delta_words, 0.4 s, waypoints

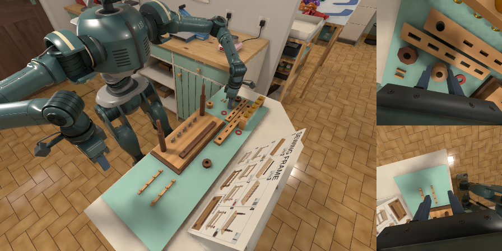R -265 470 292, 0 100 0, -78 0 63, 42. L 221 674 772, 0 100 0, -40 0 -92, 36. Base. Camera 712, -1 74 68, 100 2 0

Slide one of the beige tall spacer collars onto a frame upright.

R left 1 L left 2 up 21 near 2 tipaway 0 close 35 B500500500
